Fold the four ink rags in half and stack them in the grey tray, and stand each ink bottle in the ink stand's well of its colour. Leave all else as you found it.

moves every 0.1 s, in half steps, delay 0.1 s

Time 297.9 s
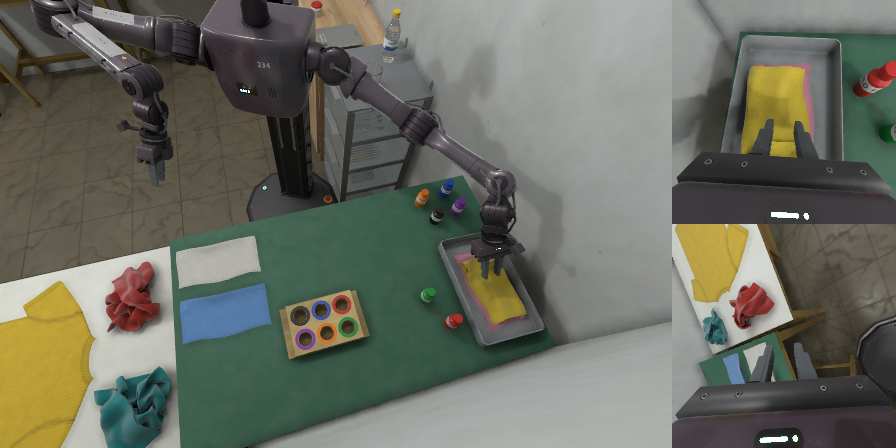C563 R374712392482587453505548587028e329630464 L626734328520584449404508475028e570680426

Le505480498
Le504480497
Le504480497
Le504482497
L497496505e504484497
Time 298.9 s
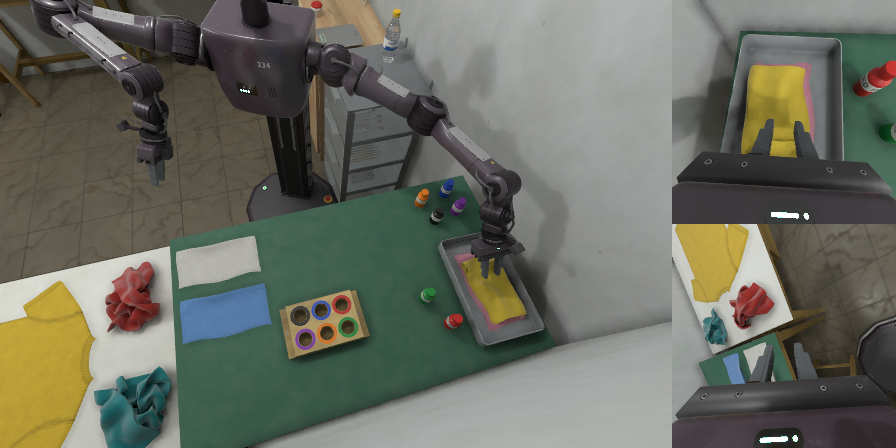C563 R374712392482587453505548587028e329630465 L626733328520584449404508475028e573670427

Le501486494
Le501484498
hold
Le499490493
Le499486493
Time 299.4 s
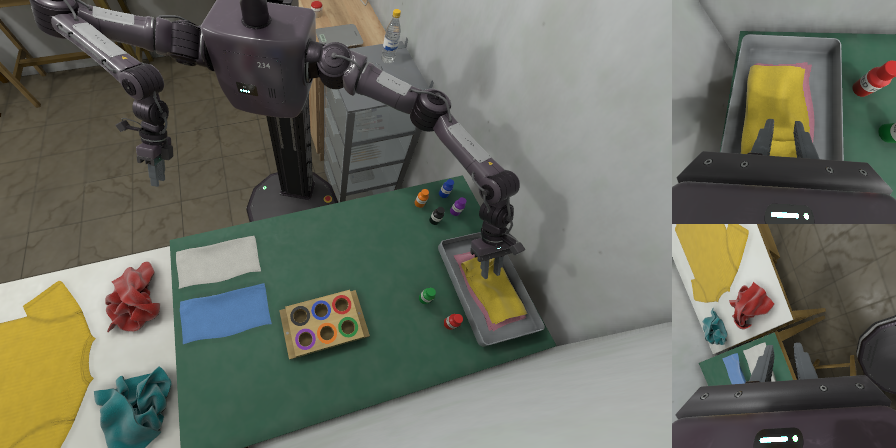C563 R374712392482587453505548587028e329630465 L626734328520584449404508475028e574666427

Le500482496
hold
Le499490493
hold
Le499486493
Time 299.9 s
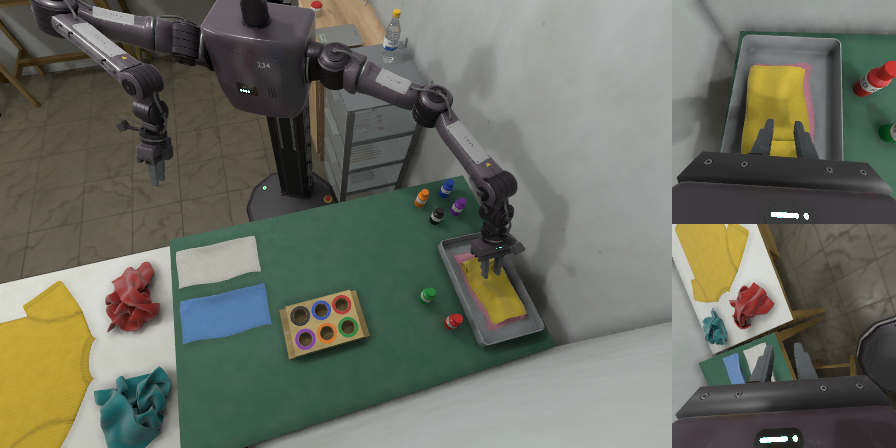C563 R374712392482587453505548587028e329630465 L626733328520584449404508475028e574662427

hold
hold
hold
hold
L500504504
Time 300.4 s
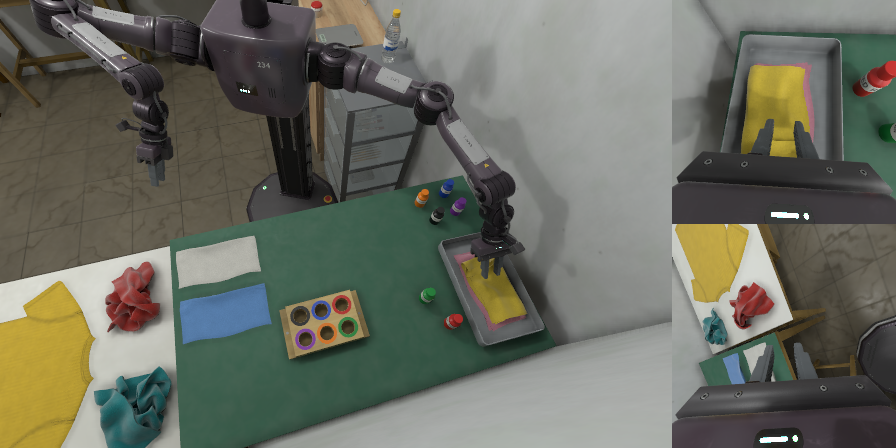C563 R374712392482587453505548587028e329630465 L626734328520584449404508475028e574661427

L500510504501500503500
L498516504500502504500
L498522504499502506500
L500524504
L499524506500502504500
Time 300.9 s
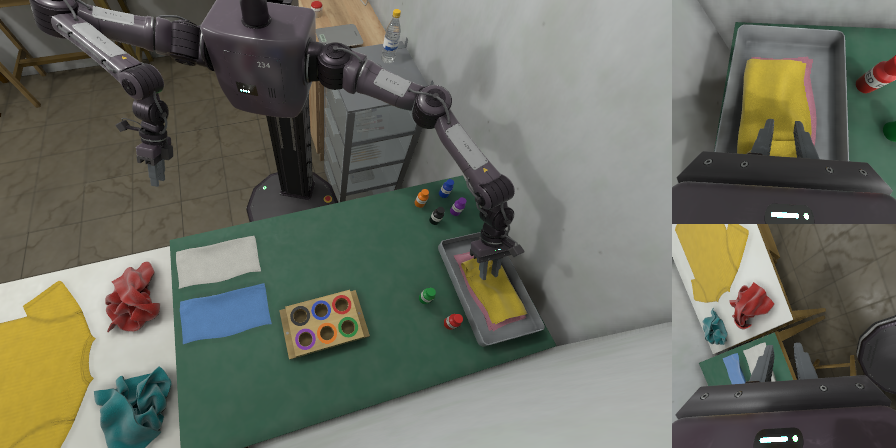C563 R374712392482587453505548587028e329630465 L626739328516584449403504476028e573663425

L496524507499502506500
L496520507499502506500
L497512514503500504500
L495504522504500502500
L491498525504500502500
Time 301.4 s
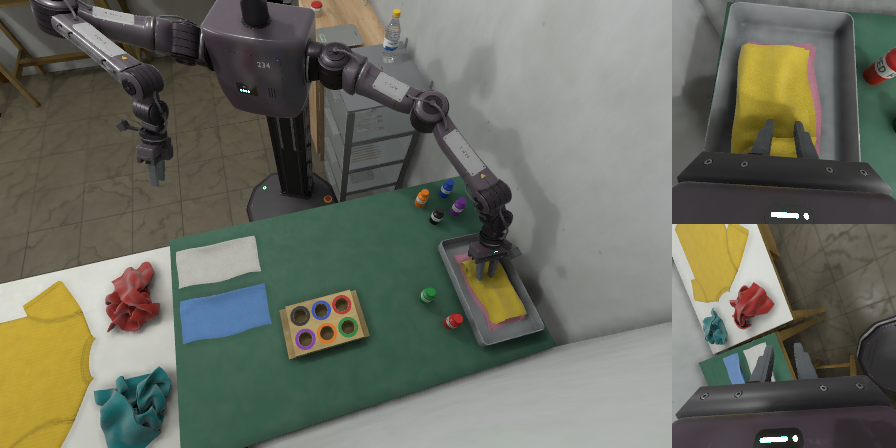C563 R374712391482587453505548587028e329630465 L626744331512586450403500477028e572665425

L492496528506500501500
L492496528506500501500
L493498526506500501500
L491498525
L493498526504500500500
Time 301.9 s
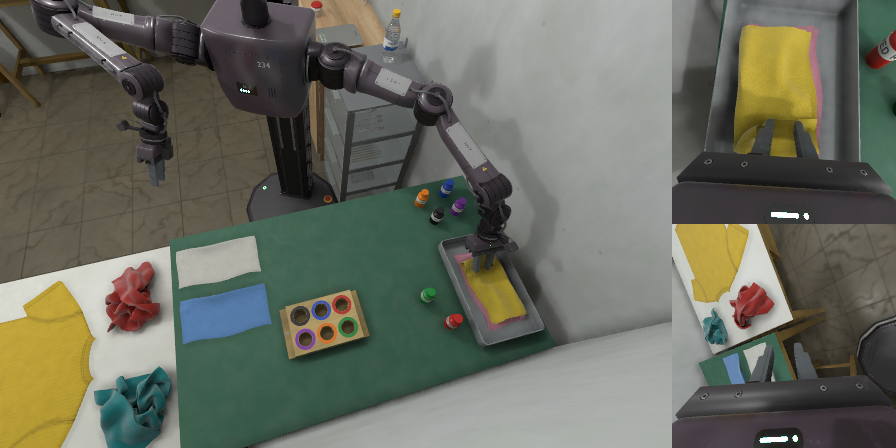C563 R374712392482587453505548587028e329630465 L624744337511588454403500477028e575663430

L495496527506500501500
L493496526505500503500
L491498525505500503500
L493498526506500501500
L494498524506500501500
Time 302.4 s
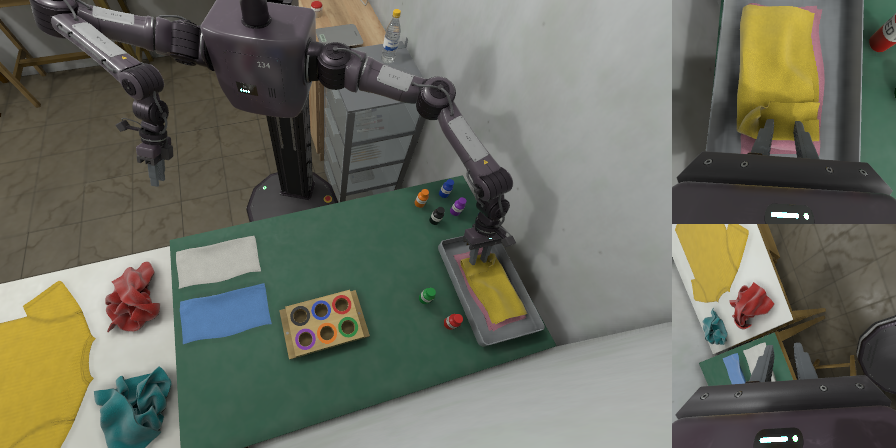C563 R374712392482587453505548587028e329630464 L623744344510591459403500477028e577662434

L493498526506500501500
L493498526506500501500
L493498526505500503500
L493498526505500503500
L494498529506500501500
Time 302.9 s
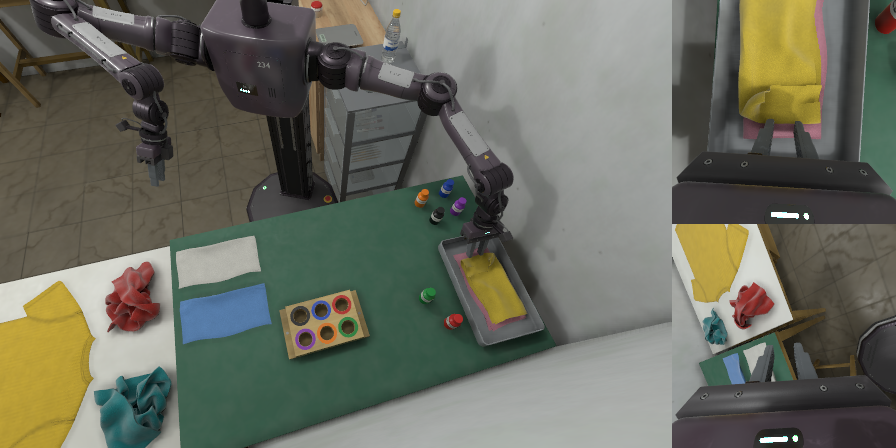C563 R374712392482587453505548587028e329630464 L622745350508593465403500477028e578661437

L493498526506500501500
L492498523506500501500
L495494522506500501500
L495488518
L496482512
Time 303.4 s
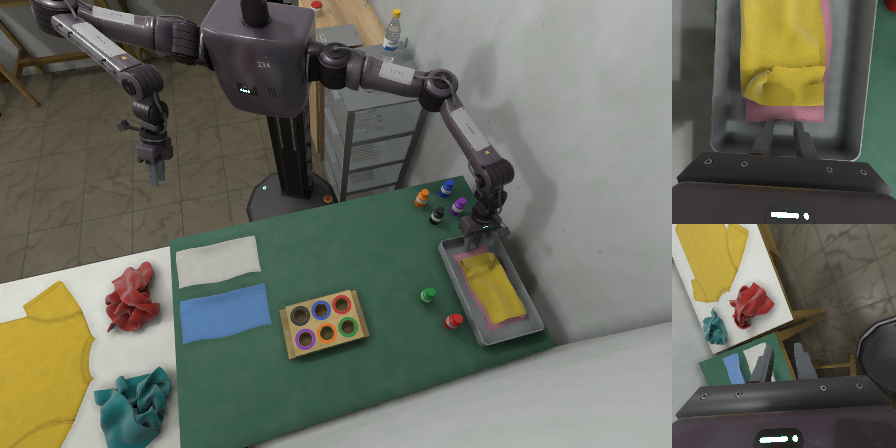C563 R374712392482587453505548587028e329630464 L621744356508595470403500477028e579660440

L497480510
L497472505
L496464503
L496458500
L496454498
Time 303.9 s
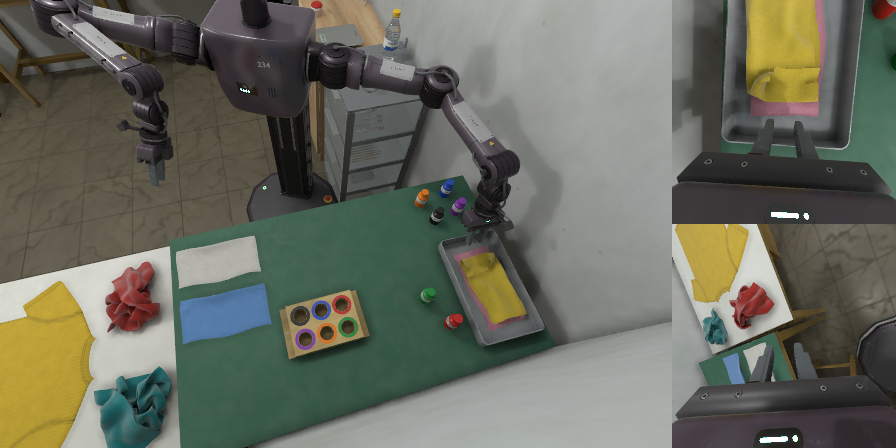C563 R374712392482587453505548587028e329630464 L620736357507595470403500477028e580660443

L497462501
L497474501
L497486501
L497494501
hold
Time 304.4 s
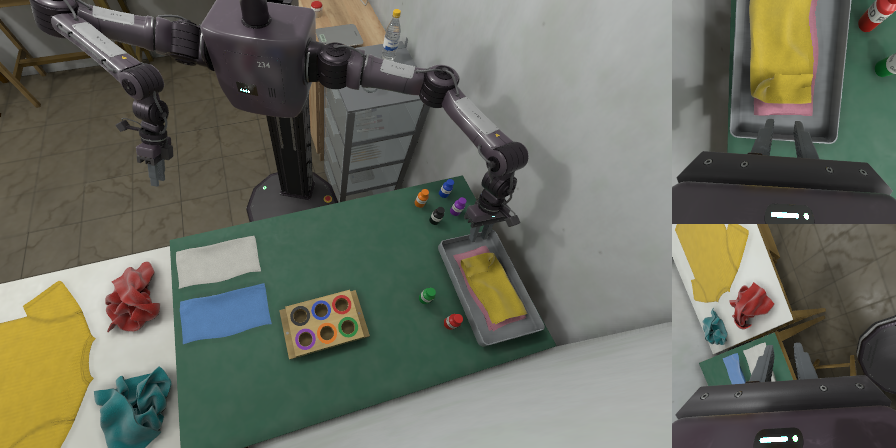C563 R374712392482587453505548587028e329630464 L620730356507595470403500477028e580659442

hold
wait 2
L505498496500506496500
L511500488500512491503
L517502480500516487500
L525504475501522485505
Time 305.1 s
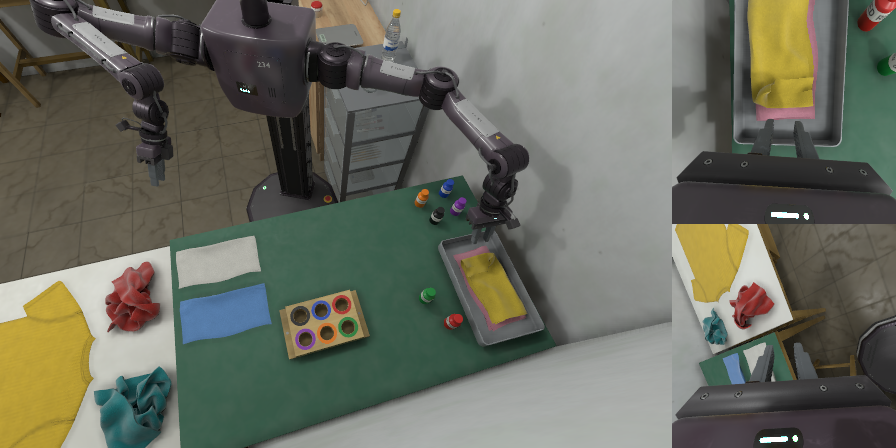C563 R374712392482587453505548587028e329630464 L623730353511595469401506485028e579659439

L526504473500524482500
L526502473501524480500
L526502473501524480500
L524504472500524482503
L520508479499518486500
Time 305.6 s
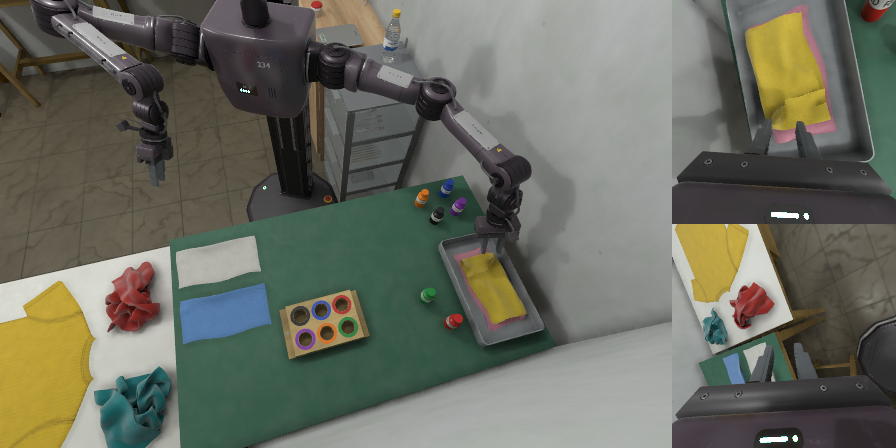C563 R374712392482587453505548587028e329630465 L630732345519592467403523508036e575660429

L512512486498512490500
L505516496500506496500
L500518500
L499518502500500500500
L498520504
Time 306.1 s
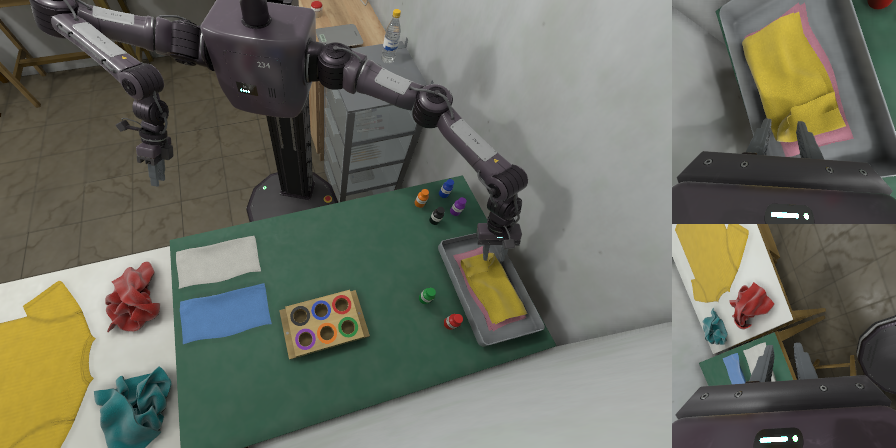C563 R374712392482587453505548587028e329630465 L632738342521592466405527514036e573662425

L497518501
L497518501502500501500
L496514503
L496510503
hold
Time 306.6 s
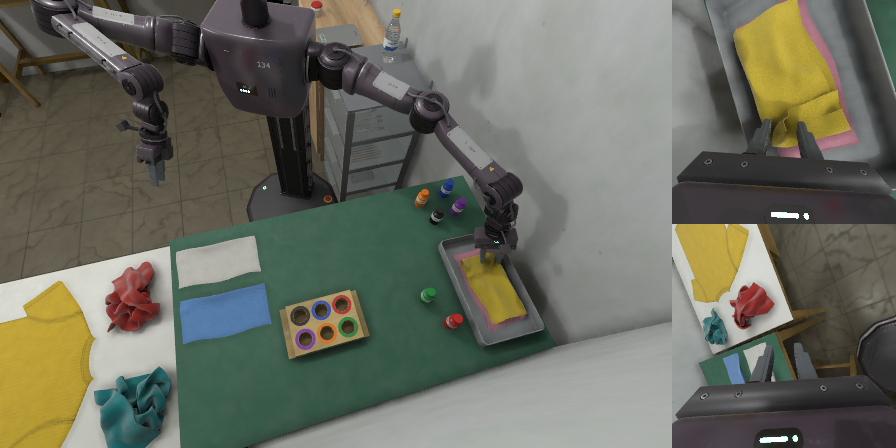C563 R374712391482587453505548587028e329630465 L632743342520592467405526514036e571664422

hold
L498496504500500500489
hold
L496498503
hold
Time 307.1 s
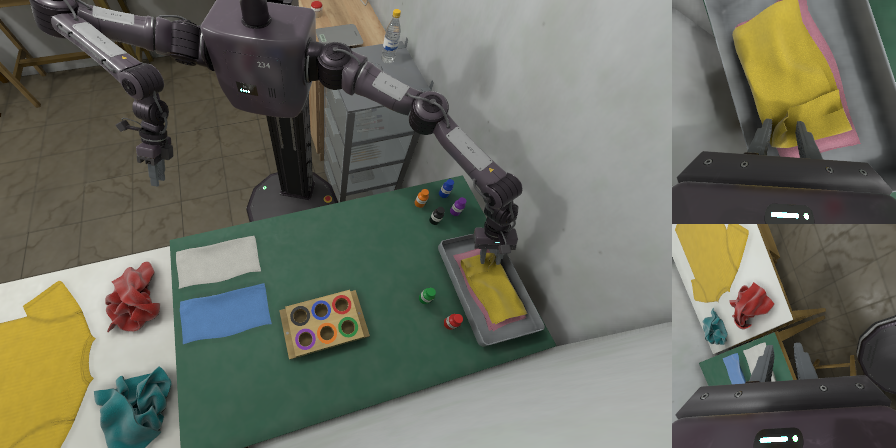C563 R374712392482587453505548587028e329630465 L632743342520592467404526514025e571664422

L498498504498500499489
hold
hold
hold
L496500503500500500493
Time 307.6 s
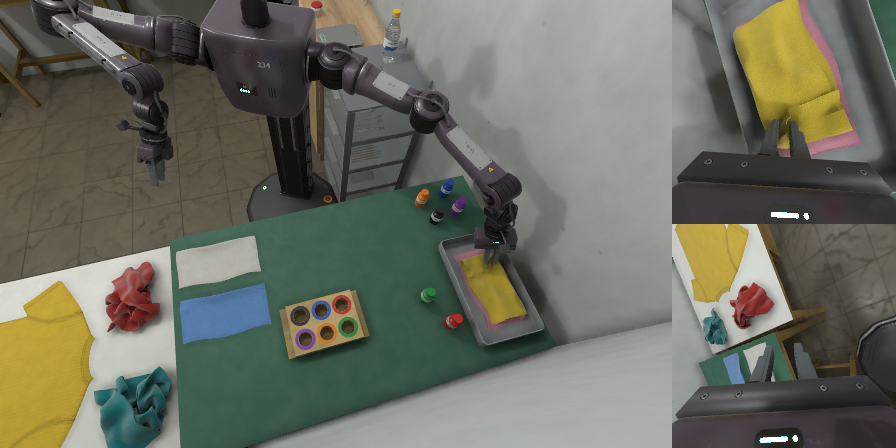C563 R374712392482587453505548587028e329630465 L632743342521592466405527514014e571664422

L496500503500500500493
L497498505500500500495
L497498505
hold
hold
hold
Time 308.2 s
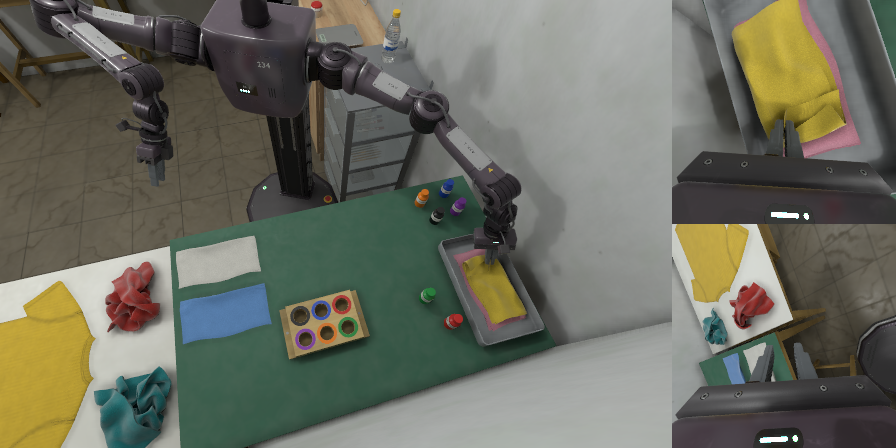C563 R374712392482587453505548587028e329630465 L632743342521592466405526514002e571664422

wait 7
L500494504
L501490507
L502488510502500501500
L502484513
L502482513
L503482515502500501500
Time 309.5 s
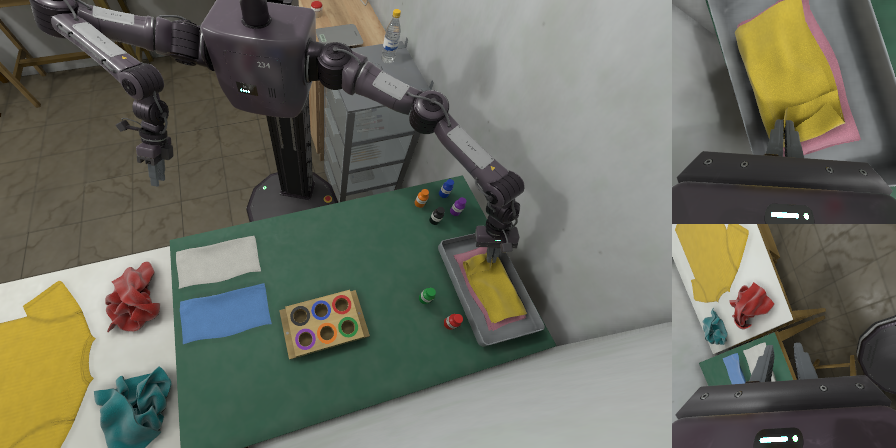C563 R374712392482587453505548587028e329630465 L633741344520592467404526514002e572663423

L503486515
L502488517502500501500
L502492522504500502500
L502494522504500500500
L502494522
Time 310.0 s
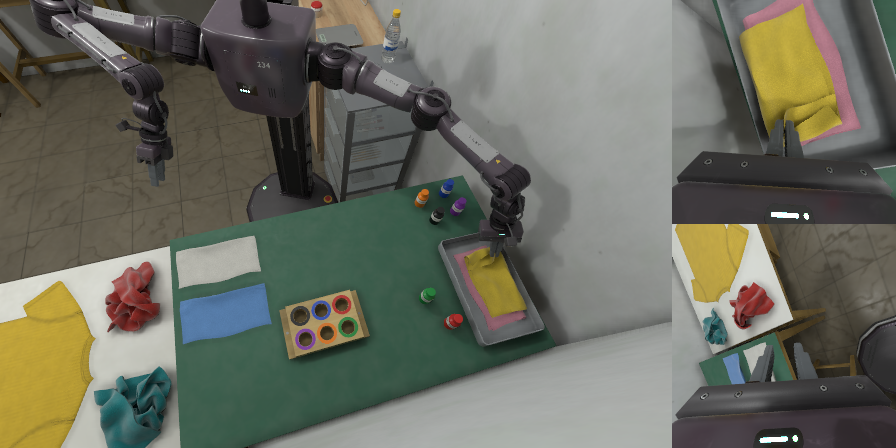C563 R374712392482587453505548587028e329630465 L635738348519593469404524515002e572662424

L500496522502498501500
L499500524504500502500
L500504522504500500500
L496506520504500502500
L494506520504500502500
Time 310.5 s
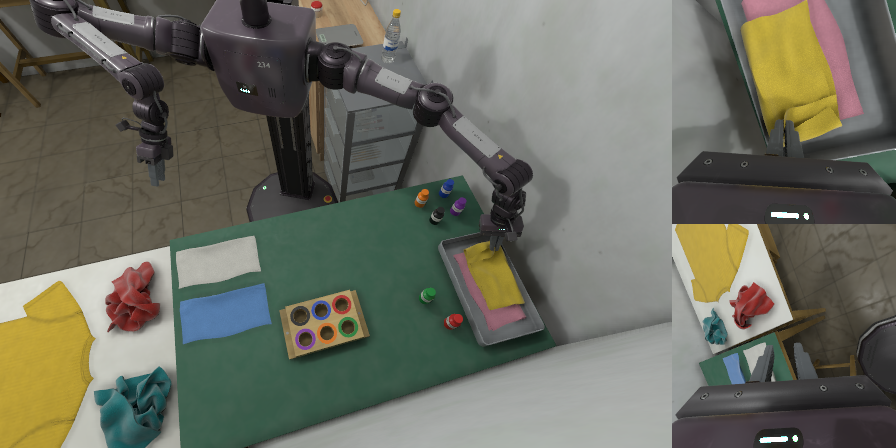C563 R374712392482587453505548587028e329630465 L636739353519594473404523515002e574662427

L496506520
L497508519502500501500
L495510518
L494510515
L496508512
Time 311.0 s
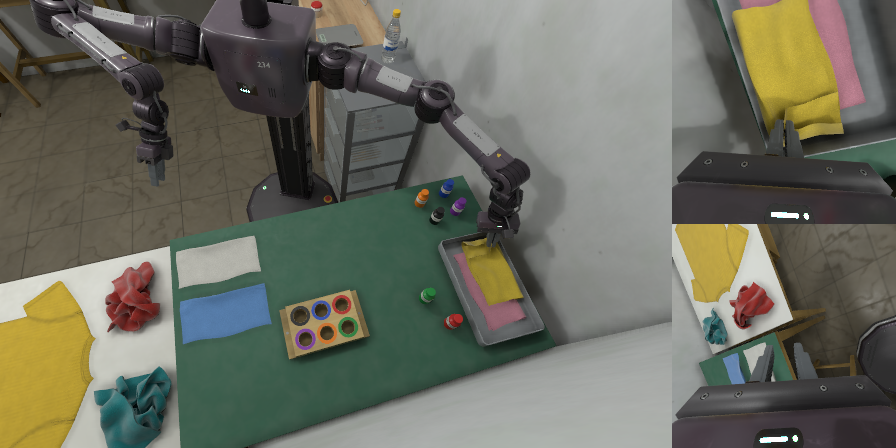C563 R374712392482587453505548587028e329630465 L635742357518595475404522516002e576662432

L496506507
L497502505
hold
hold
hold
L497498501
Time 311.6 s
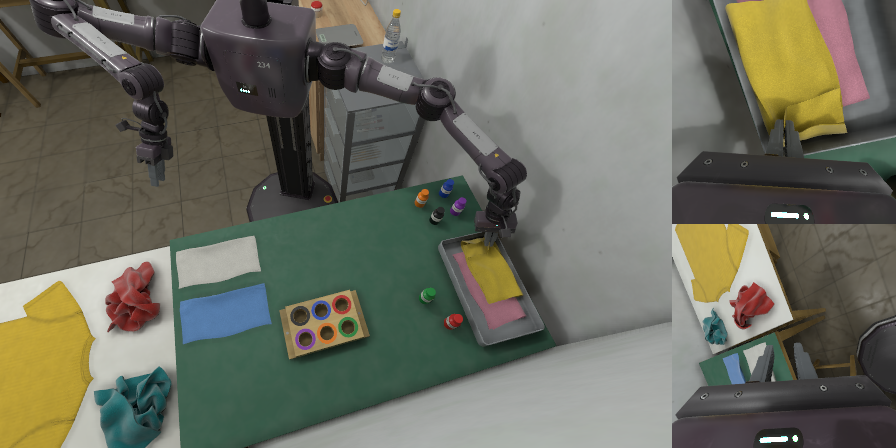C563 R374712392482587453505548587028e329630465 L635744358518595474404522516002e576662433

L497498496497500496500
L496498491496500495500
L496498486495500497500
L496500486493500496500
L497500485494500495500
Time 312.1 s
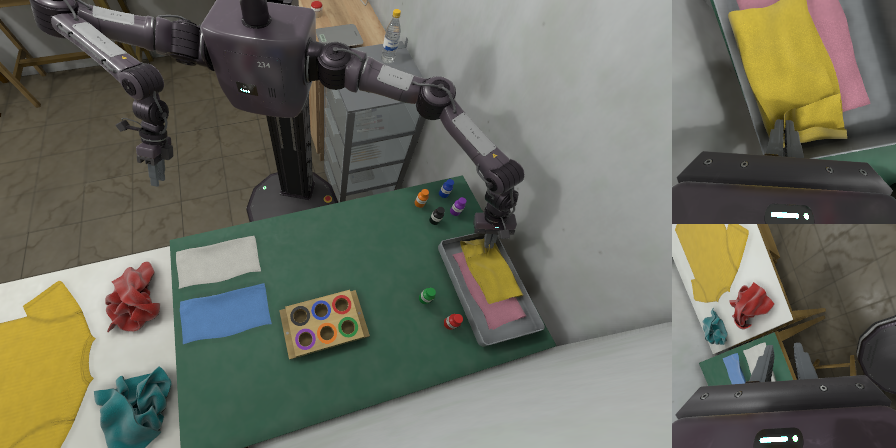C563 R374712392482587453505548587028e329630465 L635744355520594471404525515002e577662434

L496498486494500495500
L494498486493500496500
L498500487493500496500
L498500487495500497500
L498498490496500495500
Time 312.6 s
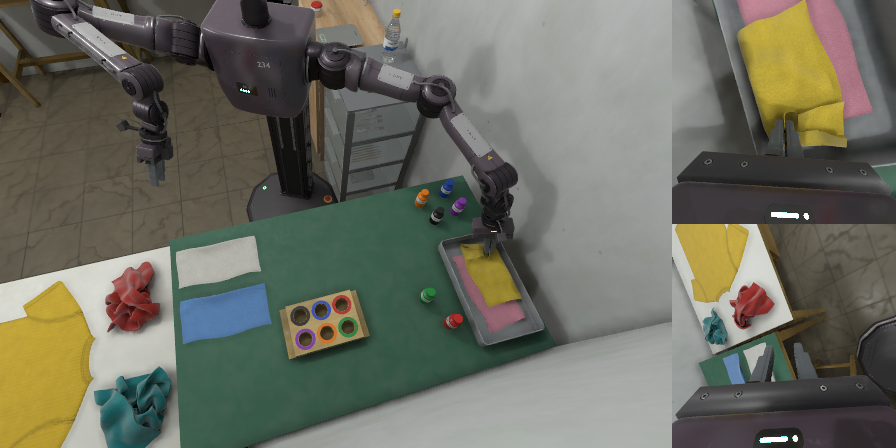C563 R374712392482587453505548587028e329630464 L634744351524591466405530513002e577662435

L497498492
L496498498498500499500
L497498501
hold
hold
